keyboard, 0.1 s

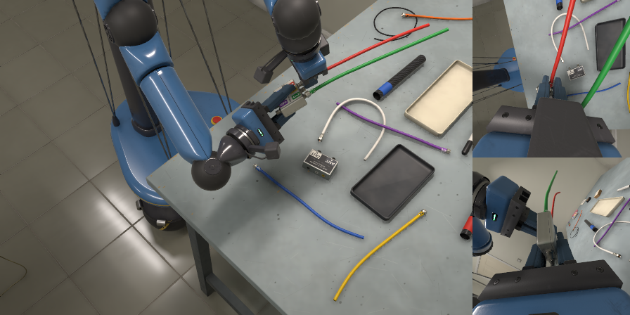R 102 710 629, 71 -15 69, 54 75 -39, 24. L 137 699 670, 22 93 29, 41 18 -89, 12. Base. Camera 932, -1 83 56, 100 1 0

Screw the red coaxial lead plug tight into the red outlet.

R> x23 L> k1 e1 l1 x11
